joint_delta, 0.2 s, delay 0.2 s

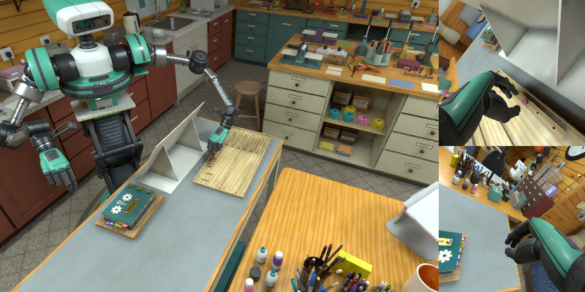R joints 28 41 -16 113 34 -72 19, 551 -234 278, 25 3 -97, 95 17 25, 4, tips 15 37 124, 23 56 126, 6 56 126, -10 40 66, -21 39 60. L joints 55 74 -80 75 127 -60 -96, 412 417 72, 0 2 -100, -22 97 2, 23, tips 15 -28 124, 24 -66 125, 6 -66 125, -10 -40 66, -21 -39 59. Torso joints 352. Base. Camera 1383 -160 977, -67 41 -61, 52 86 1

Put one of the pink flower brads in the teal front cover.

R500500500500500499500500t500500500i500499500m500499500r500500500l500500500 L490499502491514501482500t500500500i500501500m500500500r500500500l500500500 B500500500
